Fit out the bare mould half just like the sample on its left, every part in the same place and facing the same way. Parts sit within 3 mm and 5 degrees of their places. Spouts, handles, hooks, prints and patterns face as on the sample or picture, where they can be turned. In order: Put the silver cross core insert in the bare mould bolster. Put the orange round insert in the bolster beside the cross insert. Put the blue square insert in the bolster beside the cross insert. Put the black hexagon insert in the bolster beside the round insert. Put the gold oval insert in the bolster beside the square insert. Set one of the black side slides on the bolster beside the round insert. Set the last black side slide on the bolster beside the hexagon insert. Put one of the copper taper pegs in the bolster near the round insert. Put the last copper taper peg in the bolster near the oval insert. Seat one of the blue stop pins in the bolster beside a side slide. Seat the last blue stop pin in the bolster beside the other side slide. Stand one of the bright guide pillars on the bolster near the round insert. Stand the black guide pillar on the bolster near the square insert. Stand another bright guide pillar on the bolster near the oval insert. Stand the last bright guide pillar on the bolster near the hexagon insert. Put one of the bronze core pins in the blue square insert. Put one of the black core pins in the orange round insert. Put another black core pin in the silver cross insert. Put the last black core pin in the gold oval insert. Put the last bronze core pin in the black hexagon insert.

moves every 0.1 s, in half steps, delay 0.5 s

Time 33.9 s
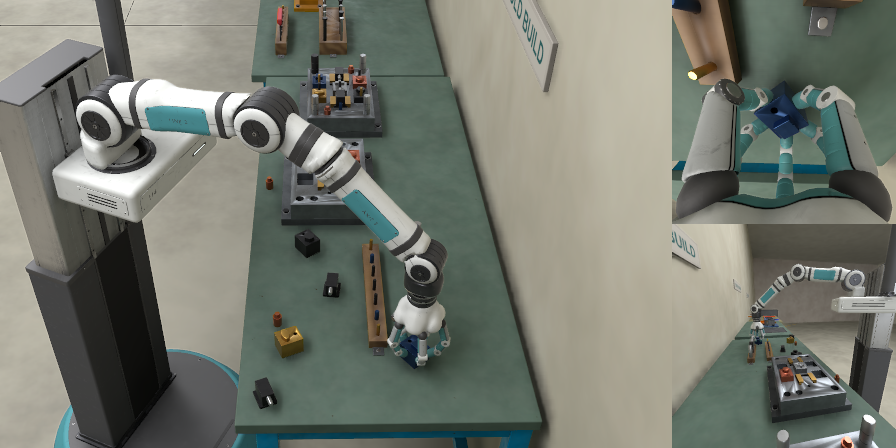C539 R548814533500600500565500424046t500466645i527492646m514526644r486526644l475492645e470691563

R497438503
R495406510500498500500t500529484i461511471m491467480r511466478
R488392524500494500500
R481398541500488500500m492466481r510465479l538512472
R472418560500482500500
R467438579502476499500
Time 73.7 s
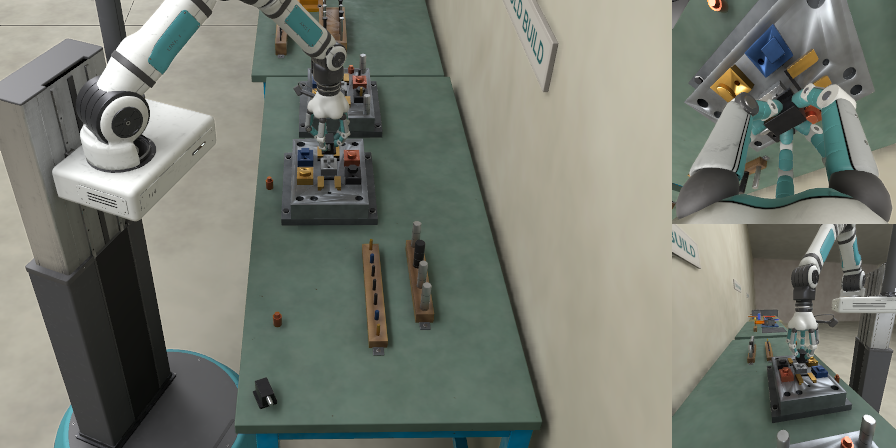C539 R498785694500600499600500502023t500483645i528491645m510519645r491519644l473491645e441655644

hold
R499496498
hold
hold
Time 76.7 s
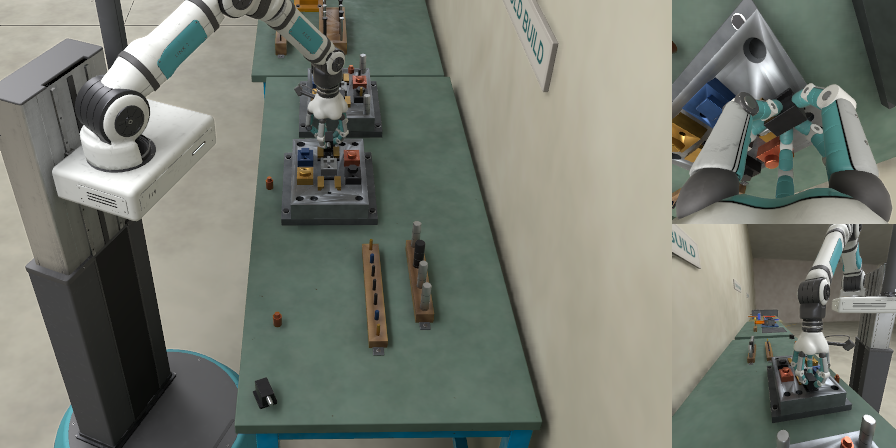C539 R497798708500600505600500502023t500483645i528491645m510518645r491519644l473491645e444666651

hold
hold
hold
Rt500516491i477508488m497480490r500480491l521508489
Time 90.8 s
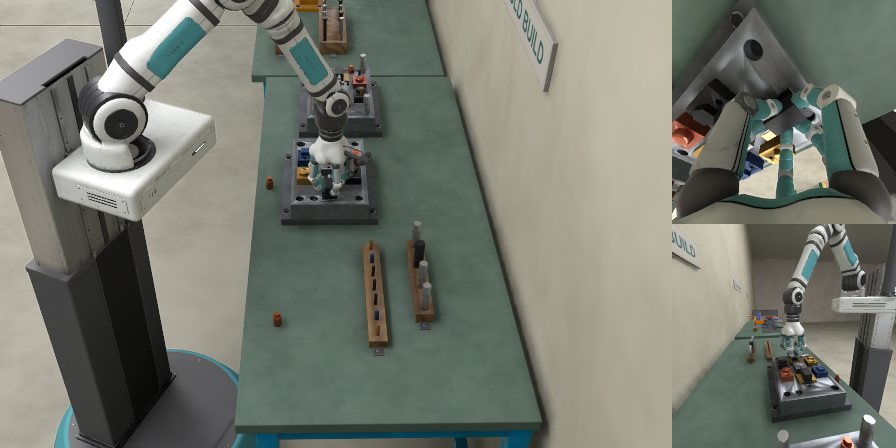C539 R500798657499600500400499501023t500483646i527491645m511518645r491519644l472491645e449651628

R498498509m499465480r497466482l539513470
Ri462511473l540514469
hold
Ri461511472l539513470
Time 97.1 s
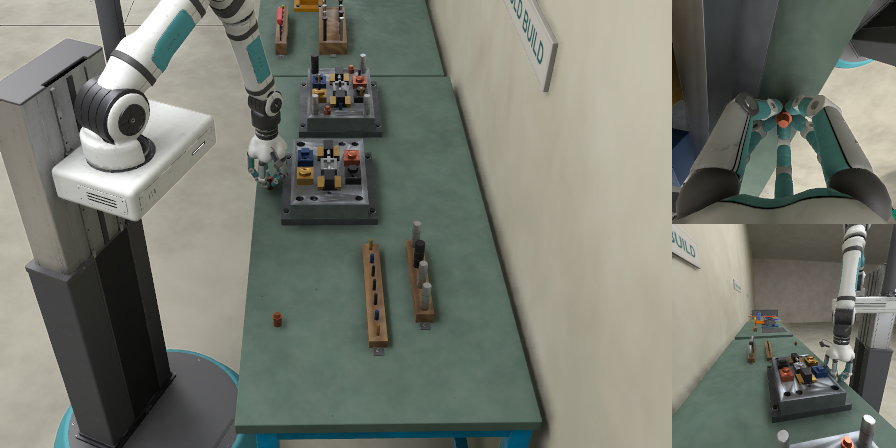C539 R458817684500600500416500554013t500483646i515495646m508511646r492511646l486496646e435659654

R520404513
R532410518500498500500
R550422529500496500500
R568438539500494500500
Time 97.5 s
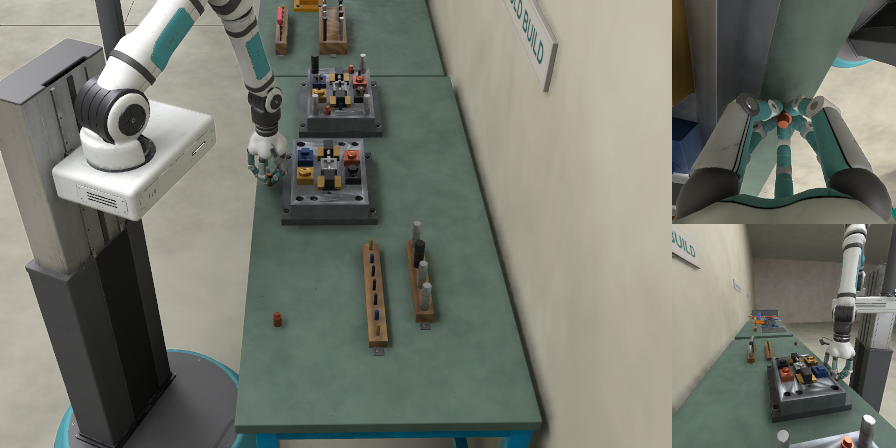C539 R458811684500600500416500554012t500484646i514496645m508511645r492511645l486496646e432653650

R581462547500494500500
R586482552500492500500
R588494551500492500500
R588496551500492500500
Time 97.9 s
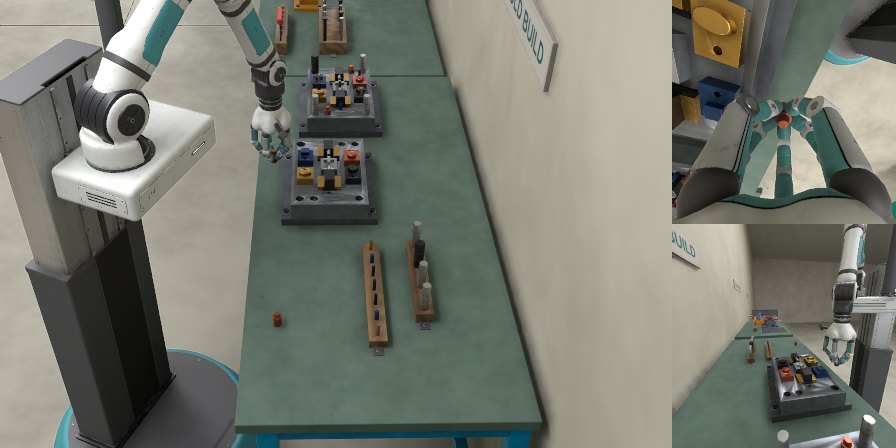C539 R464792688500600500415500553012t500484646i514496645m508511645r492511645l486496646e428644643

R588498551499492498500t500528479l537510467
R586502550501492498500
R574520545502494499500
R561538536502496499500
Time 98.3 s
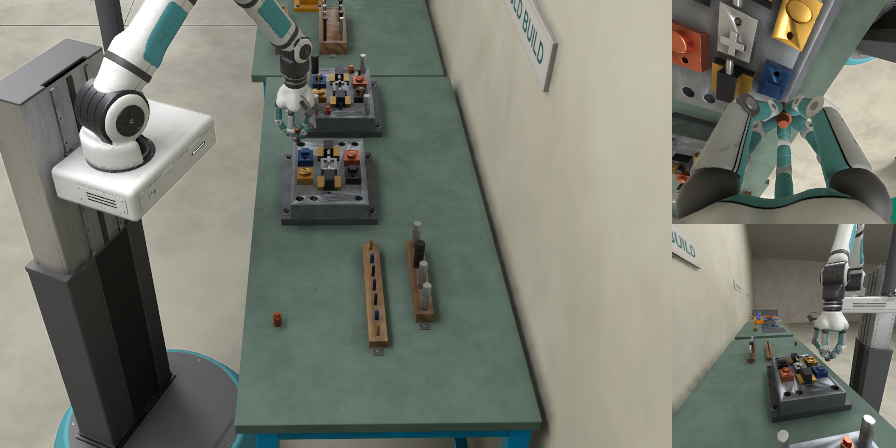C539 R481785699500600500413500549012t500484646i514496645m508511645r492511645l486496646e435651645

R535544521
R513538509
R500520500
hold
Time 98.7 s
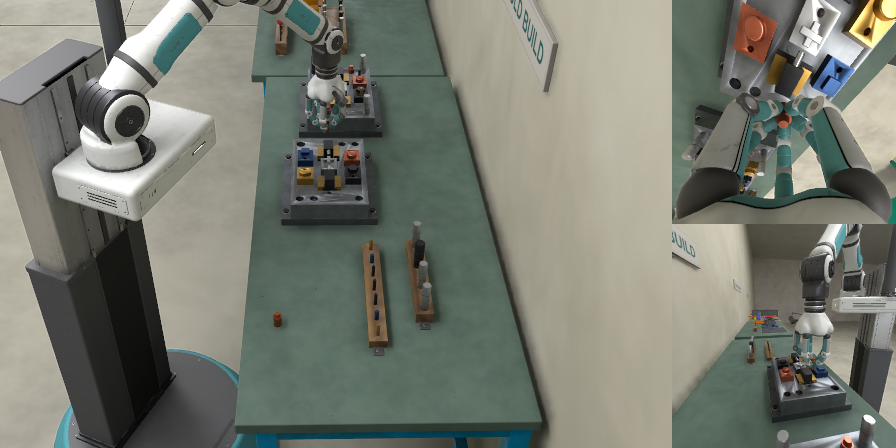C539 R501785710500600500410500543012t500484645i514496645m508511645r492511645l486496646e444665651

hold
hold
hold
hold
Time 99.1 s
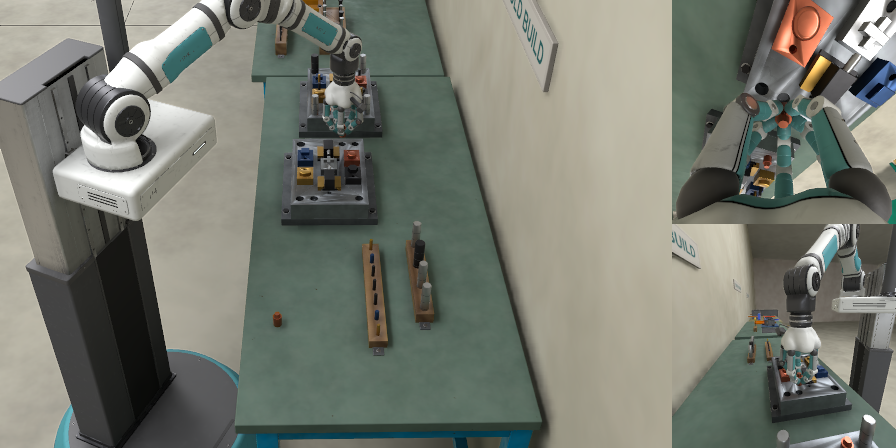C539 R508795714499600500409499542012t500484645i514496645m508511645r492511645l486496646e447675653

R496498499
hold
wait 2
R497502497
R497508497502500499500i462511467r522470468l537509468
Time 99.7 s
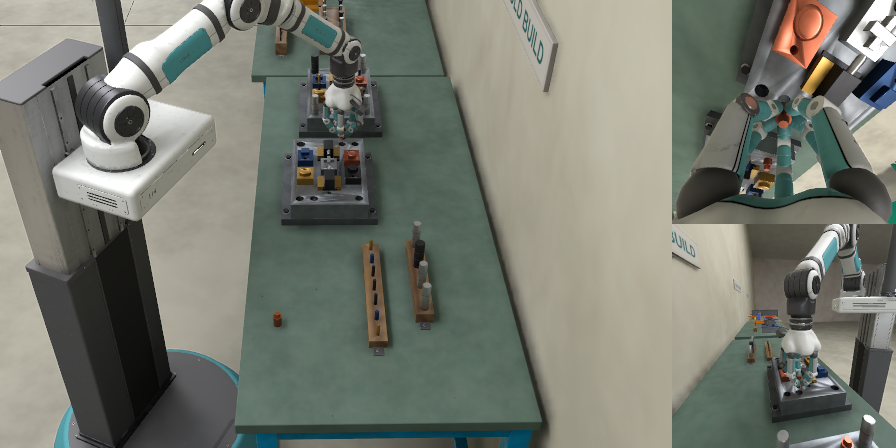C539 R508795714500600500409500542012t500484645i514496645m508511645r492511645l486496646e447675653

R497514497
R498514499502500499500
R498512499
R499510498
R498508499
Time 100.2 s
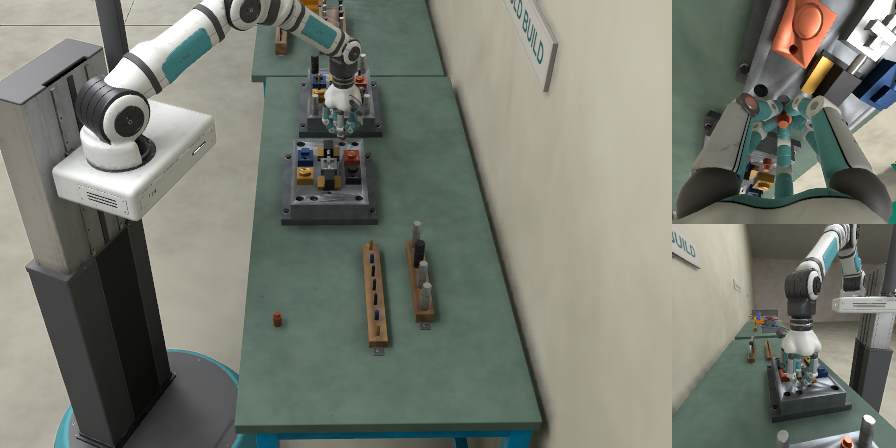C539 R507796714500600501409500542012t500484645i514496645m508511645r492511645l486496646e447675653

R498508499
hold
hold
R497514497
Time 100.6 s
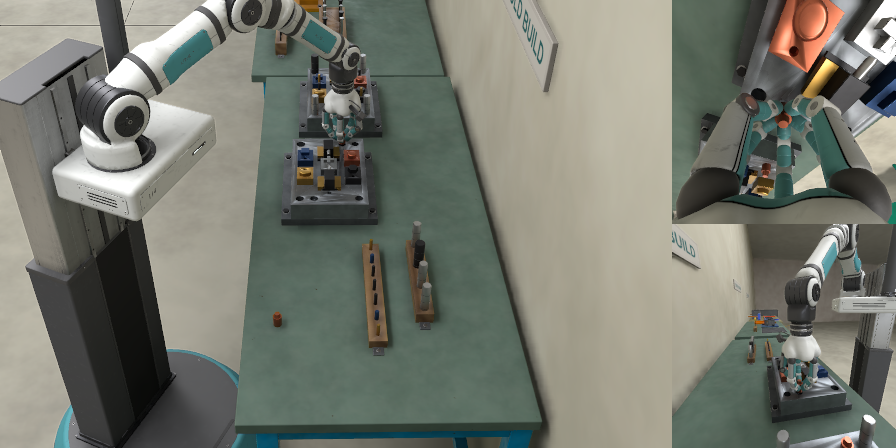C539 R507799714500600502409499542012t500484645i514495645m508511645r492511645l486496646e448677654

R494524495
R494530493
R494536493
R494534493i463512467m478469467r522470467l537511467
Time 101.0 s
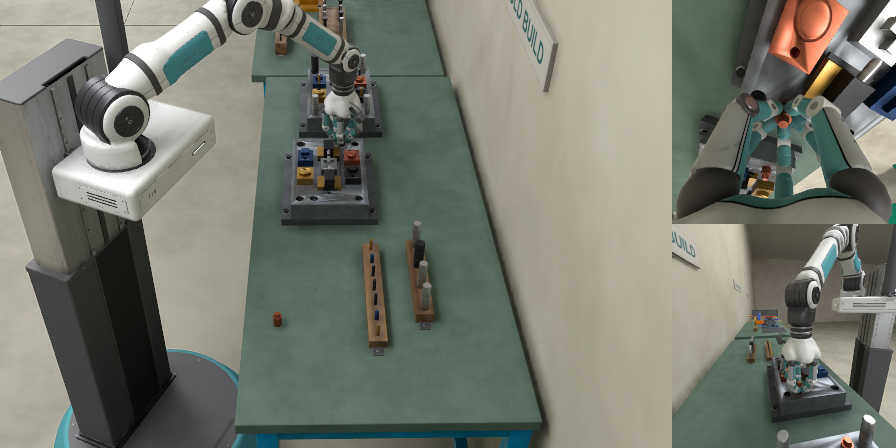C539 R507800714500600502409499542012t500484645i514495645m508511645r492511645l486496646e448678654

hold
hold
R494514495t500515491i479507486m487482486r513482486l521506486
R497500497t500499500i499500500m500499500r500499500l501500500
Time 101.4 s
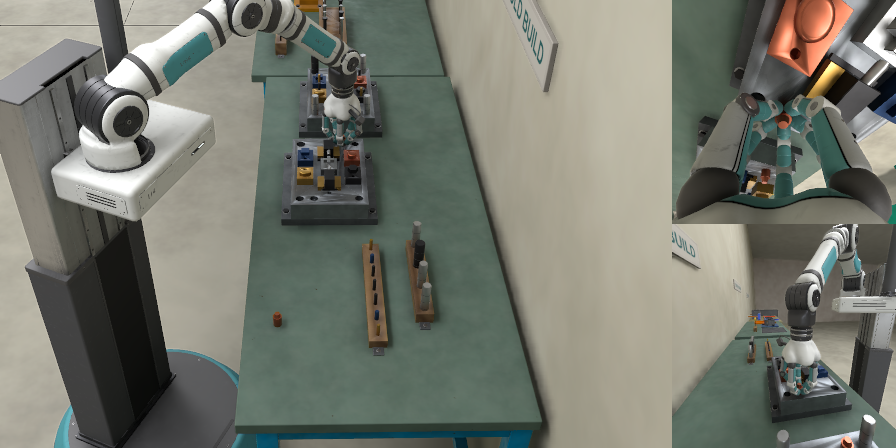C539 R507803714501600502409500542012t500484645i514496645m508511645r492511645l486496645e449679655

R497498497i500499500m500501500r500501500l499500500
hold
R497500497t500500499i500500499m500500499r500500499l500500499
R498496499m500500499r500500499l500500499
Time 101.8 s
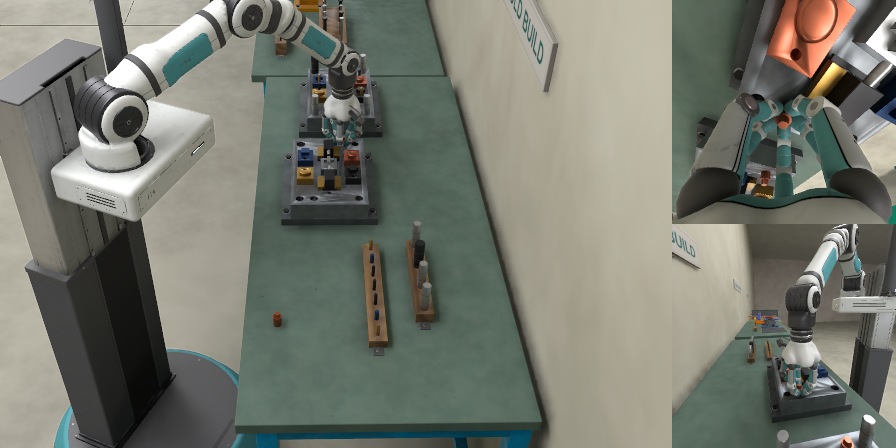C539 R507803714501600502409500542013t500484645i514496645m508511645r492511646l485496646e449680655

R498482499t500496499i505499499m503503499r497503499l496498499
R496462495t500490500i511497500m507509500r493510500l491496500
R494436479t500490501i511497501m507509501l490496501
R488422460500502500500t500495501i507498501l494498501
R482434432500504500500i502499501r498502501
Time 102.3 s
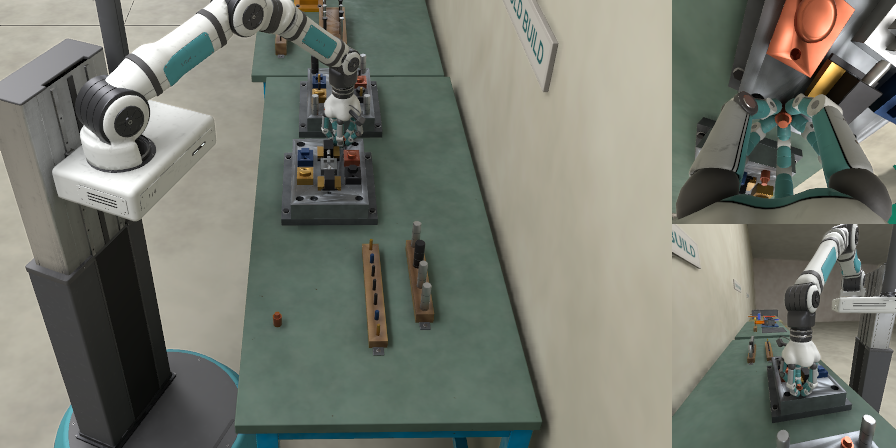C539 R507802714500600501409499542018t500481646i516495646m509513646r491513646l483495646e449679654

R477458409500506500500
R476478397500508500500
R475490393498510501500
R474496391498510501500
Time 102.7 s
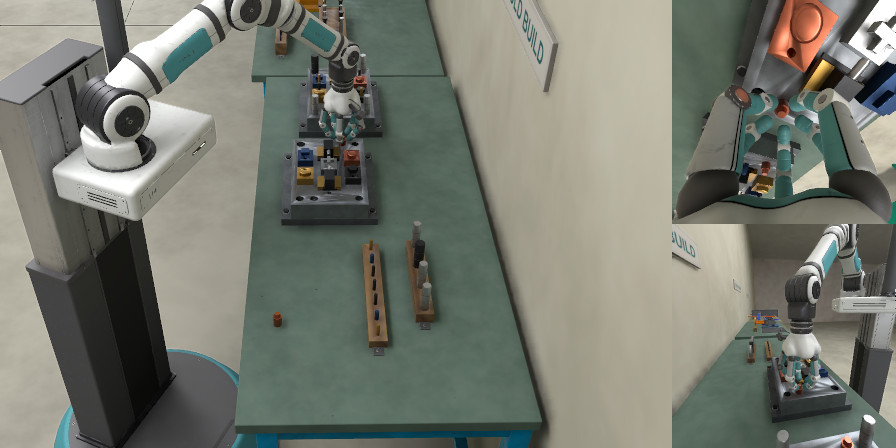C539 R507793711500600502410499543037t500472646i526492646m515521646r485521646l475492646e446668650

R475498393498510501500
R475498393498512501500
R472498391498512501500
R472498391498512501500
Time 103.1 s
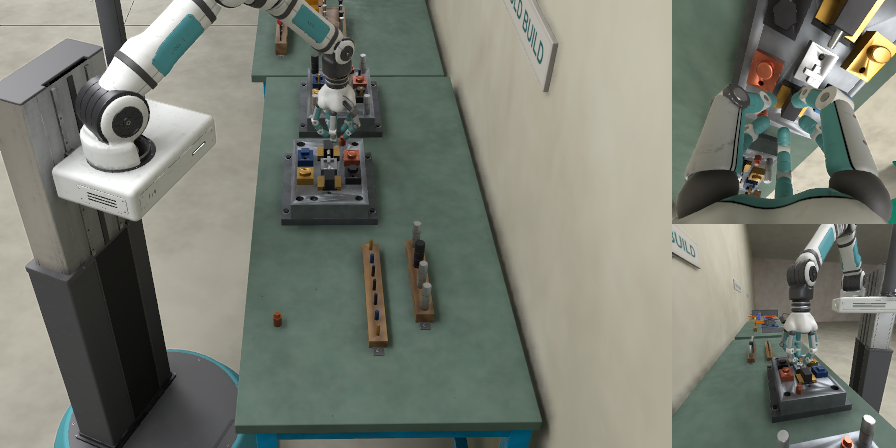C539 R502785692501600502412500547040t500472646i526492647m516522646r483522647l474492646e443653639

R472498391498512501500
R475498393498514501500
R475498393500514500500
R475500393500514500500
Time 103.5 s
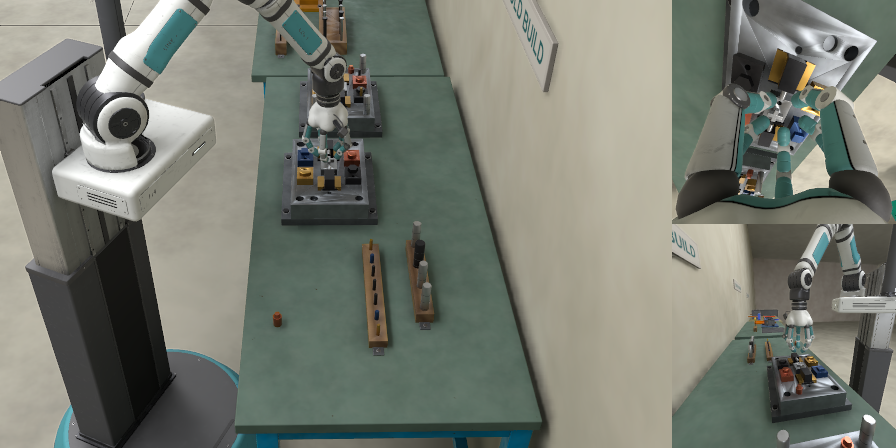C539 R497785668501600502416500555040t500472646i526492647m516522646r483522647l474492646e441644629

R472500391498514501500
R473498393498512501500
R473498393498512501500
R475498393498514501500
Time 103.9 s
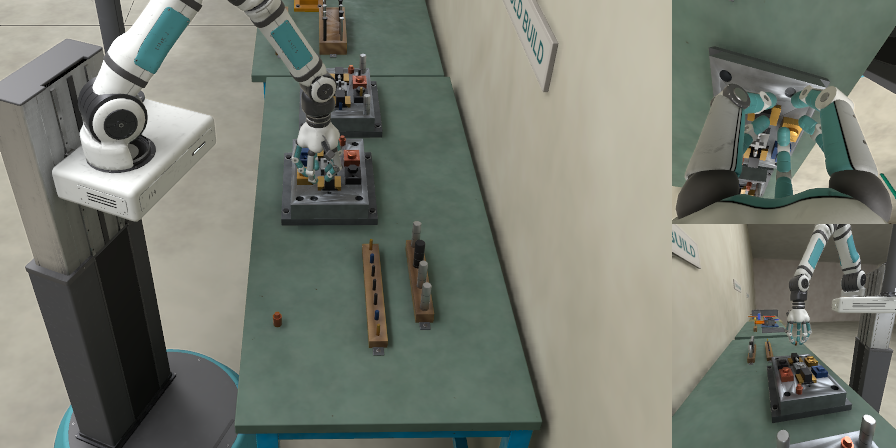C539 R492785645500600501422500563040t500472646i526492647m516522646r483522647l474492646e438637617

R475498393498514501500
R472498391498512501500
R472498391498512501500
R475498393498512501500
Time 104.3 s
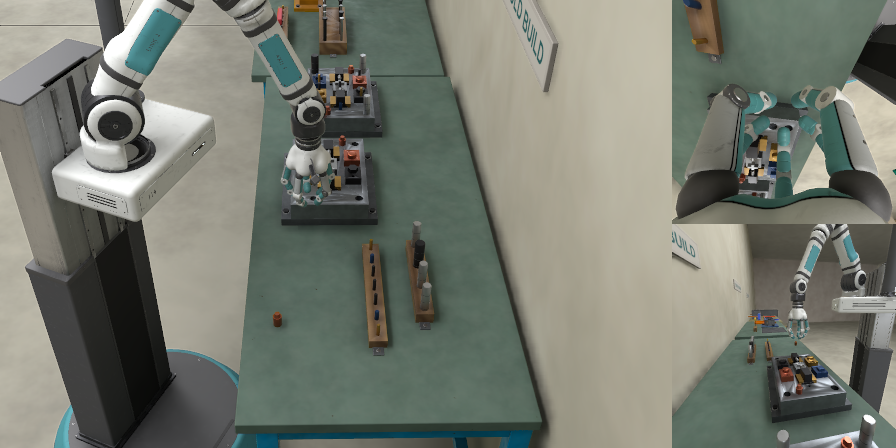C539 R486785622500600501428499570040t500472646i526492647m516522646r483522647l474492646e436633606

R475500393498510501500
R473504393498510499500
R473512395498508499500
R477530400498506501500
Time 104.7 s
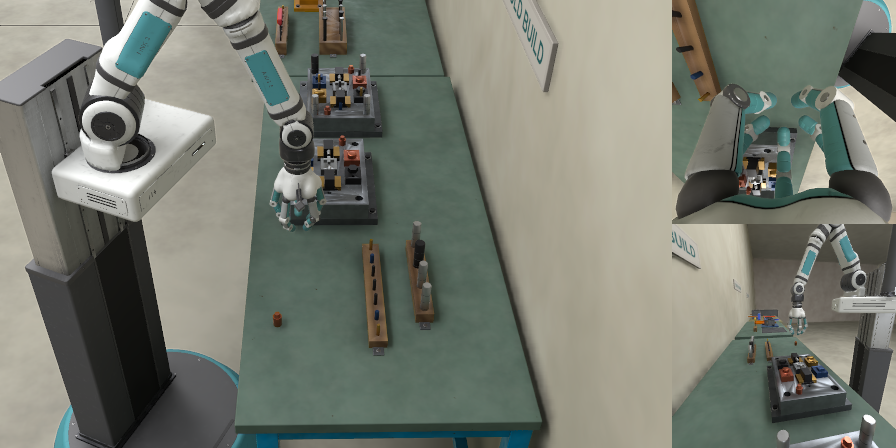C539 R481785598500600501436499577040t500472646i526492647m516522646r483522647l474492646e434631595

R480552412498506501500
R485574436498504501500
R490584459
R494572481
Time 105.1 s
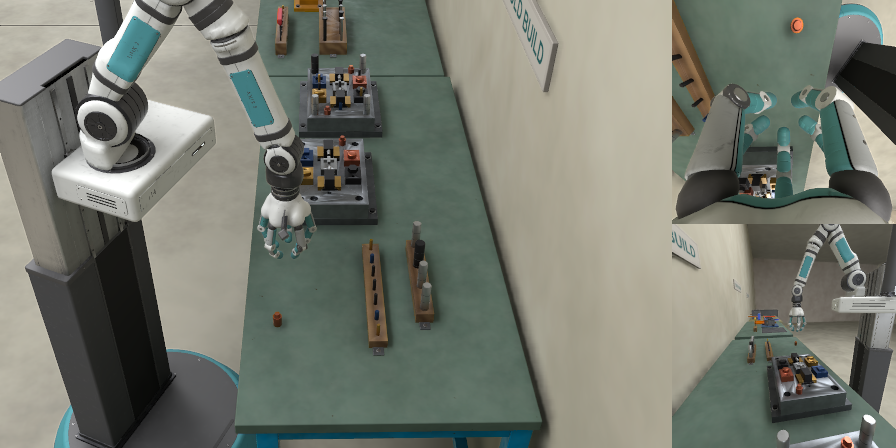C539 R476785575500600501442500582040t500472646i526492647m516522646r483522647l474492646e433631583

R496548493
R498524499
hold
hold
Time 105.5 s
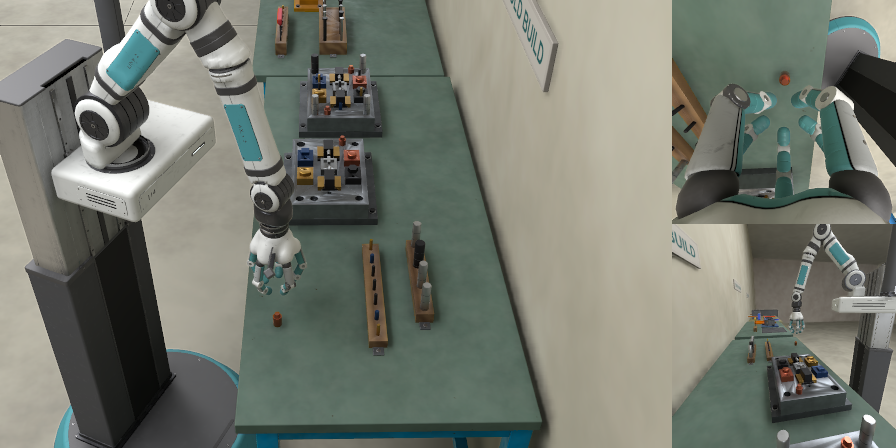C539 R472798559500600501445499584040t500472646i526492647m516522646r483522647l474492646e443641571

R498498499500502500500
hold
hold
R498514501i498500500m499499500r501499500l501500500
